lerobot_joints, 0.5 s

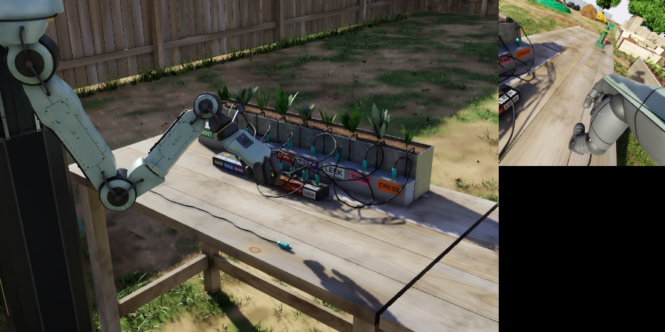R joints -55 18 118 -24 -100 48, 453 425 123, 3 25 -97, 100 0 3, 22, tips 22 28 129, 23 85 131, 8 53 89, -14 49 80. Torso joints 640. Base. Camera 1410 -623 760, -64 66 -38, 73 69 -3
{"j1.pos": -55.0, "j2.pos": 17.8, "j3.pos": 118.1, "j4.pos": -23.8, "j5.pos": -100.4, "j6.pos": 47.9, "grip.pos": 19, "thumb_x.pos": 22.1, "thumb_y.pos": 27.7, "thumb_z.pos": 128.7, "index_x.pos": 22.5, "index_y.pos": 85.3, "index_z.pos": 130.6, "middle_x.pos": 8.3, "middle_y.pos": 52.8, "middle_z.pos": 89.3, "ring_x.pos": -13.7, "ring_y.pos": 48.6, "ring_z.pos": 79.5, "t1.pos": 639.7, "forward.pos": 0.0, "left.pos": 0.0, "turn_left.pos": 0.0}

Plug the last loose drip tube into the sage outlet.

{"j1.pos": -54.4, "j2.pos": 18.7, "j3.pos": 105.3, "j4.pos": -44.3, "j5.pos": -104.6, "j6.pos": 92.8, "grip.pos": 19, "thumb_x.pos": 22.7, "thumb_y.pos": 27.7, "thumb_z.pos": 128.6, "index_x.pos": 21.8, "index_y.pos": 85.0, "index_z.pos": 130.7, "middle_x.pos": 8.3, "middle_y.pos": 52.8, "middle_z.pos": 89.4, "ring_x.pos": -13.7, "ring_y.pos": 48.5, "ring_z.pos": 79.6, "t1.pos": 639.7, "forward.pos": -0.2, "left.pos": 0.0, "turn_left.pos": 0.0}
